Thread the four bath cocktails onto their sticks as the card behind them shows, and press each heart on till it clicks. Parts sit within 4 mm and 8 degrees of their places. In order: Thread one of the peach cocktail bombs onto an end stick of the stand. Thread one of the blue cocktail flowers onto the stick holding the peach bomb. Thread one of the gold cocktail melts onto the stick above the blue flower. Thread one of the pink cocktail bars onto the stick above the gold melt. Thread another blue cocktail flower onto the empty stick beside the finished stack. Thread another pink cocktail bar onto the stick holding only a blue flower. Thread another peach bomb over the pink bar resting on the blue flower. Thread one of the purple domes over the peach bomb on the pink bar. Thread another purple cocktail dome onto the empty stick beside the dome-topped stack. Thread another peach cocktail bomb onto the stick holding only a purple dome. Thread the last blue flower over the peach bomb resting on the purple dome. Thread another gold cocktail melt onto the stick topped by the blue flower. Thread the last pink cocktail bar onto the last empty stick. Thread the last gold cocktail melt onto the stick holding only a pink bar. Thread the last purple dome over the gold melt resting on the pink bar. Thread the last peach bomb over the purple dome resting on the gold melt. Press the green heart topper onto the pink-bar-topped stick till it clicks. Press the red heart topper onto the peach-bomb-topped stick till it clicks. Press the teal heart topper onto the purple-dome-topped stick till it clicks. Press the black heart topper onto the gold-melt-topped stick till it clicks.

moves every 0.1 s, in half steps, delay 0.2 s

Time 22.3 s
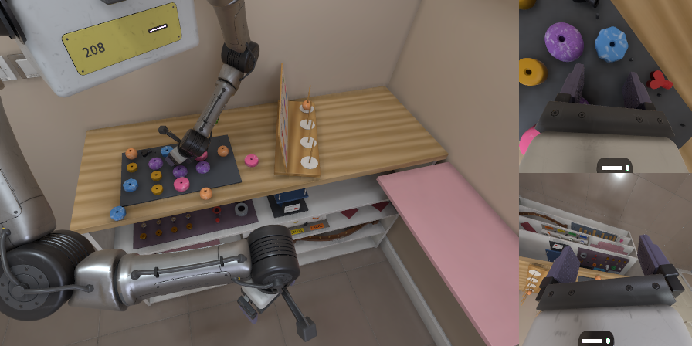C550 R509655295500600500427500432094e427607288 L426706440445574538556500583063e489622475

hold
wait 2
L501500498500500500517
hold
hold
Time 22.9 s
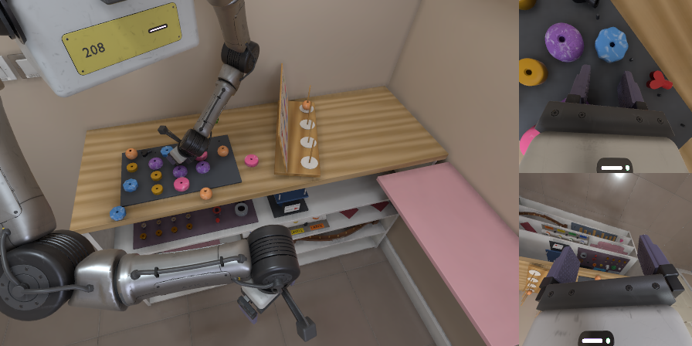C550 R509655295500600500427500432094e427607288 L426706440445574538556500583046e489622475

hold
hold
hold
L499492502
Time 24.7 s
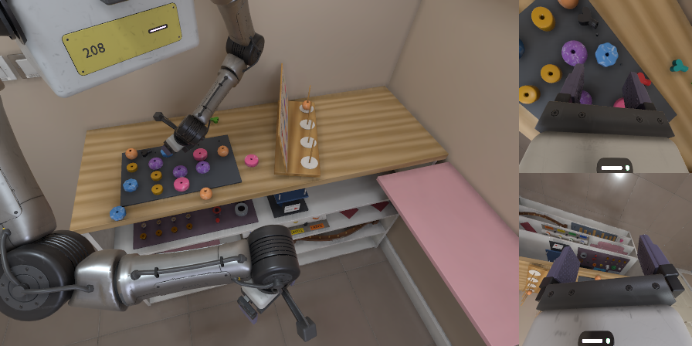C550 R509655295500600500427500432094e427607288 L426692440445574538556500583063e493618481

L497496505500510500500
L490492510500520500500
L483492515500528500500
L479494520500534500500
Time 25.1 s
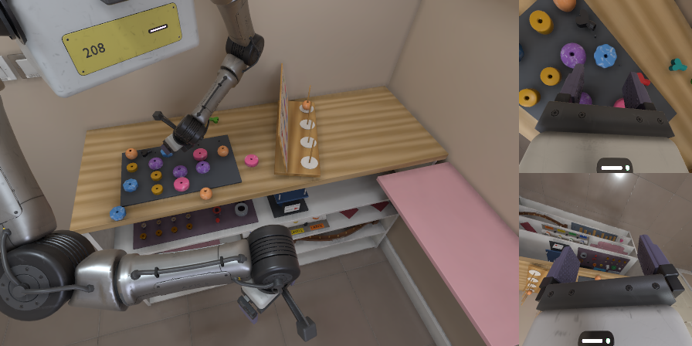C550 R509655295500600500427500432094e427607288 L425691440447574540560500580063e493618480

L479496520500538500500
L482496519500538500500
L482496519500538500500
L481496521500538500500
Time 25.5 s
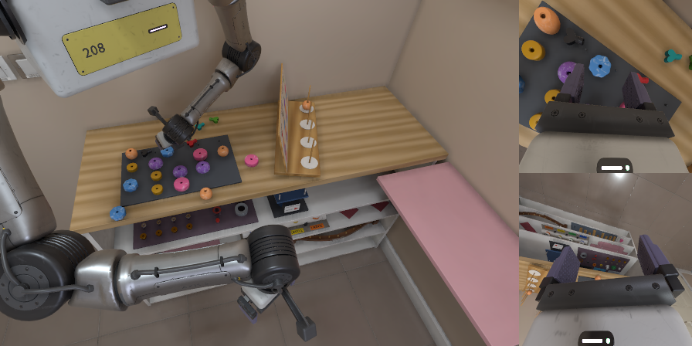C550 R509655295500600500427500432094e427607288 L421690444458574552578500562063e490621476

L480496518500536500500
L482498516500534500500
L485508514500528500500
L489518512500520500500
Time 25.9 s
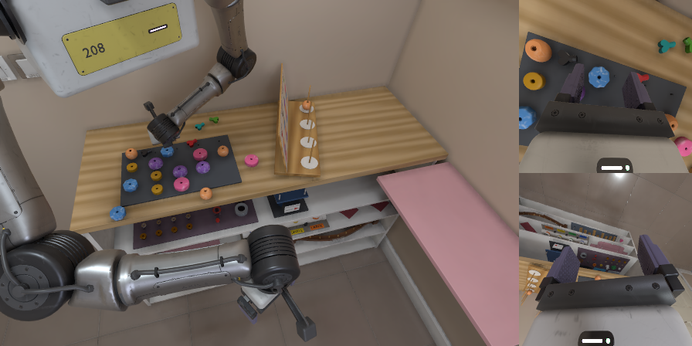C550 R509655295500600500427500432094e427607288 L417689448474574562592500539063e486624472

L494516505500510500500
L499506502500504500500
L501500498
hold
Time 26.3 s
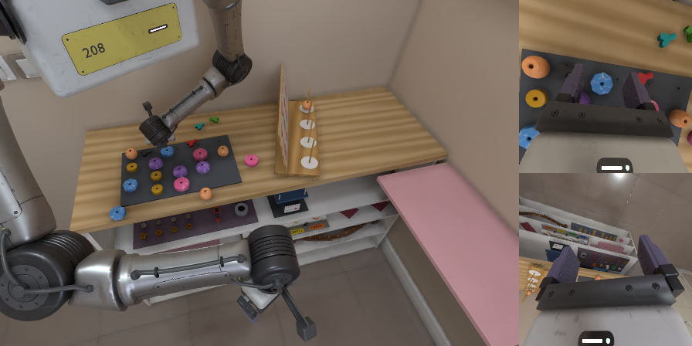C550 R509655295500600500427500432094e427607288 L415692450482574564596500527063e483627468

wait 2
L500526500
L502550501
L501560498
L500554500e493510476
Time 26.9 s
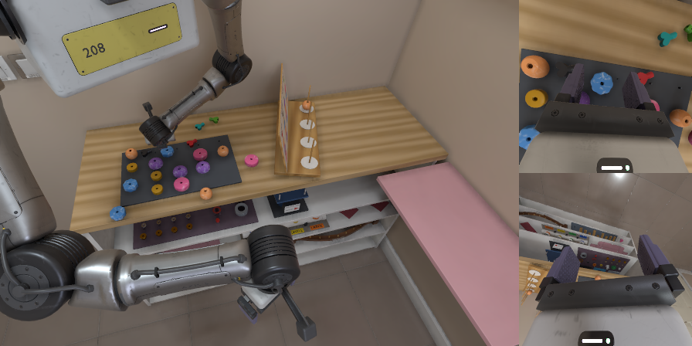C550 R509655295500600500427500432094e427607288 L415694450482574564596500527063e482627467

L500540500
L502524501
L500510500
hold
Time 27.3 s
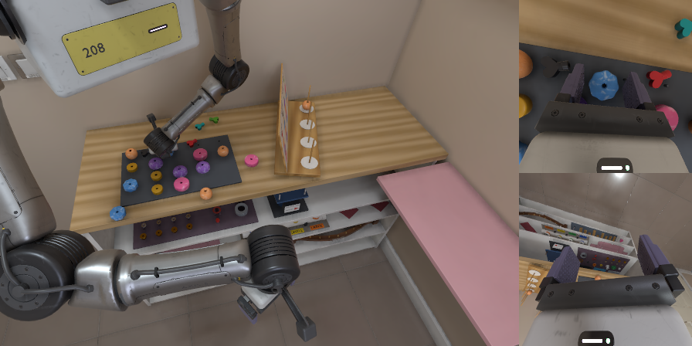C550 R509655295500600500427500432094e427607288 L415705450482574565596500527063e480629463

hold
L500500500500500500483
hold
hold
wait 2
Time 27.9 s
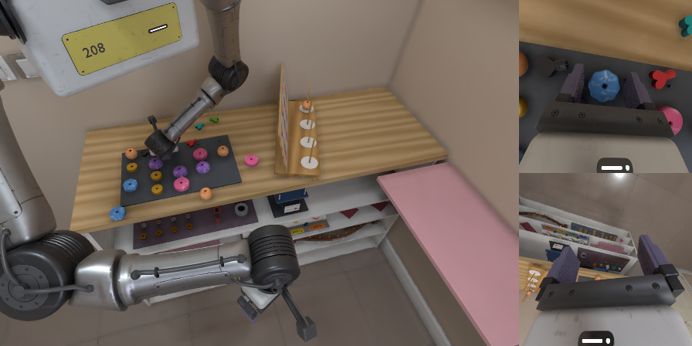C550 R509655295500600500427500432094e427607288 L415706450482574564596500527063e480629462

hold
hold
hold
L500500500500500500496
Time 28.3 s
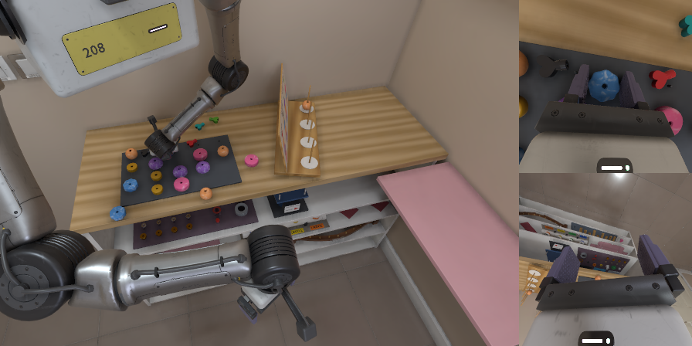C550 R509655295500600500427500432094e427607288 L415706450482574564596500527049e480629462

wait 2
L504472501
L513442506500498500500
L546432524500494500500
L581438541500492500500
L604442549501490498500
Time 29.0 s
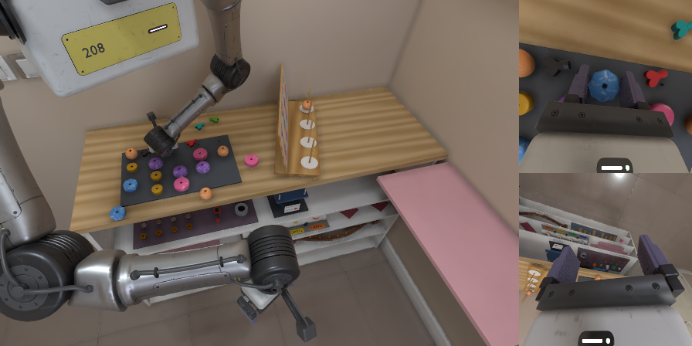C550 R509655294500600500427500432094e427607288 L416700451482575564596500527049e482628465

L609446553501488498500e605436562
L611448554502488501500
L614450553502488501500
L611450554500488500500
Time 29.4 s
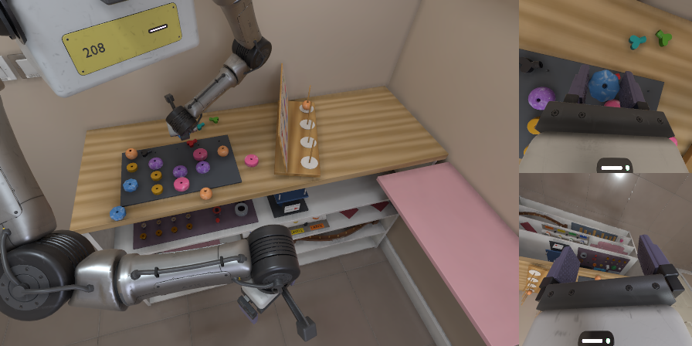C550 R509655295500600500427500432094e427607288 L435688460477575562594500534049e501617479

L608450554500490500500
L609450553500490500500
L609450550501488498500
L608450552501488498500
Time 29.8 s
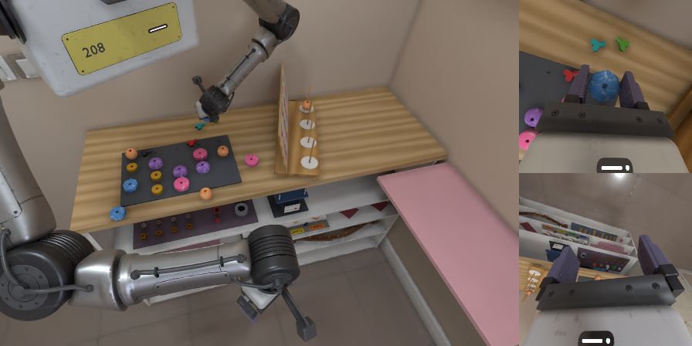C550 R509655295500600500427500432094e427607288 L459677471472575560591500542049e522598490

L608450552500488500500
L610450551500488500500
L609450550500488500500
L609450550500490500500
